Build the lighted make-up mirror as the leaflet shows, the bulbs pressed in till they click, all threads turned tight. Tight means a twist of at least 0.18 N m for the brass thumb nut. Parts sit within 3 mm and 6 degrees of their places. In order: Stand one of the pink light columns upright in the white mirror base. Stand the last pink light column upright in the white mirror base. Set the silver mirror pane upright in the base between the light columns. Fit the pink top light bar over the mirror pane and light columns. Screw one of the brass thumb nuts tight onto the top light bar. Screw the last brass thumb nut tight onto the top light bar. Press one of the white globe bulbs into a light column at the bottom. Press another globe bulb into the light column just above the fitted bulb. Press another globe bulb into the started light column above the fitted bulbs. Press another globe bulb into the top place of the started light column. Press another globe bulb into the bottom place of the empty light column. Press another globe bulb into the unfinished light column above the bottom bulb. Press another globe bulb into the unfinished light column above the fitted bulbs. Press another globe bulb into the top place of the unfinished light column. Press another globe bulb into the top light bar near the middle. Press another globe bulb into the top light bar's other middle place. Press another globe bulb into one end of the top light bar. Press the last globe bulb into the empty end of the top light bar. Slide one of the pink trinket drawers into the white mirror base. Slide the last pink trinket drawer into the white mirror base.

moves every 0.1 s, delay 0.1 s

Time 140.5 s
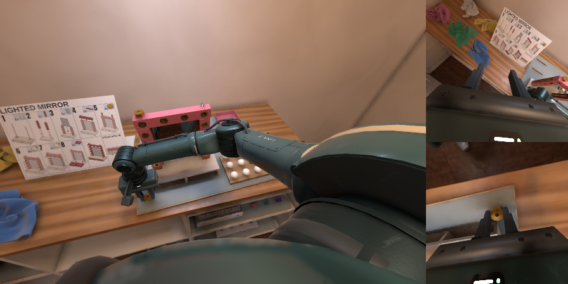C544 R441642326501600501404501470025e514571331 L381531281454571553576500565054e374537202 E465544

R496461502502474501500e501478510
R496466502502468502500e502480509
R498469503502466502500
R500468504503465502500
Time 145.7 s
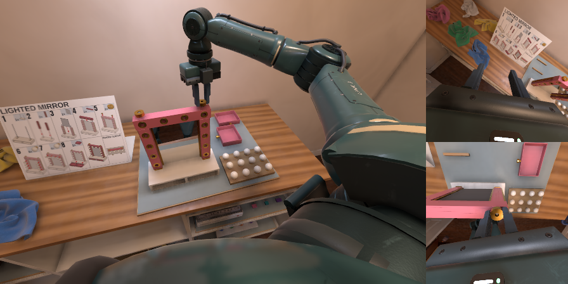C544 R491574374500600500586500550025e558534345 L381531281454571553576500565054e374537202 E465544

R499502500500545500500
R499501500499554499500
R500501500499555500500
R500501500500556500500
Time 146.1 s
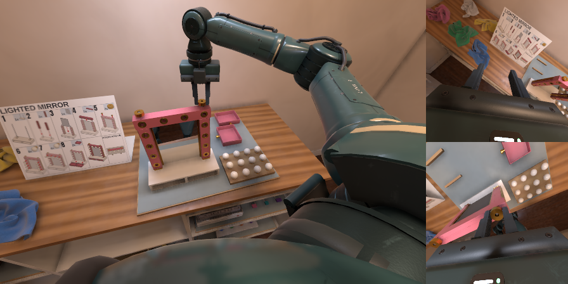C544 R491573374501600500599499490025e558533345 L381531281454571553576500565054e373537202 E465544

R500501500500555500500e500497500
R500501500500555500500
R500501500500555500500
R500501500500555500500
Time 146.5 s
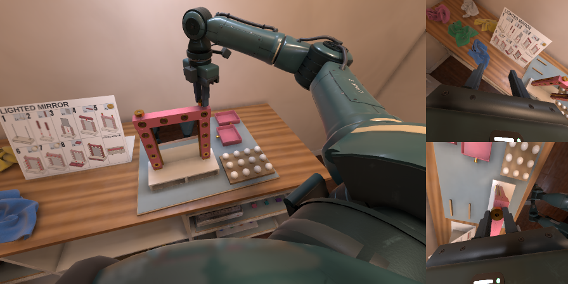C544 R491573374501600500559500419025e558533345 L381531281454571553576500565054e374537202 E465544

R500501500499554500500
R500502500499554500500e500498500
R500501500500555500500
R500501500500554500500
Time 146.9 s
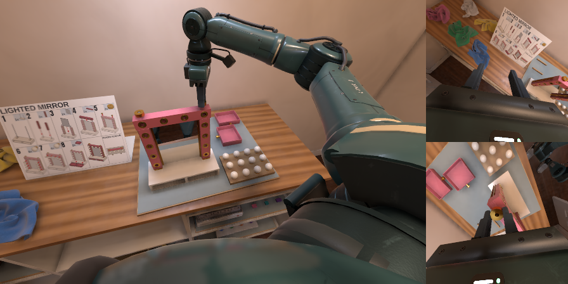C544 R491574374501600500481500402025e558533345 L381531281454571553576500565054e374537202 E465544

R500501500499555500500
R500501500499555500500e500500500
R500501500500555500500
R500501500500554500500
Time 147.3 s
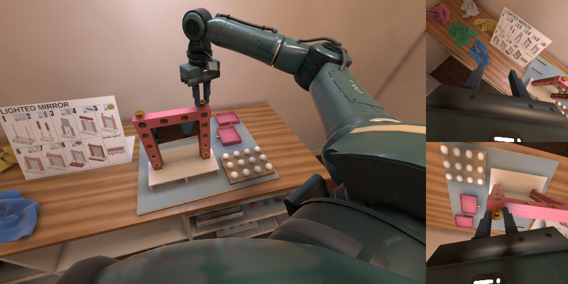C544 R491574374501600500415501447025e558533345 L381531281454571553576500565054e374538202 E465544

R500501500499554500500e499497500
R499501500499555500500
R499501500500555500500
R499501500500555500500
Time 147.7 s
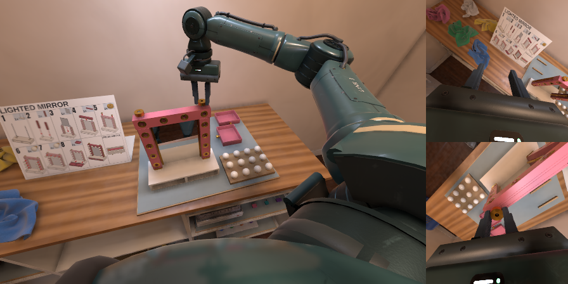C544 R491573374501600500404501527025e558532345 L381531281454571553576500565054e374537202 E465544

R499501500500554500500
R499501500500554500500e500497500
R499501500500555500500
R499501500500555500500
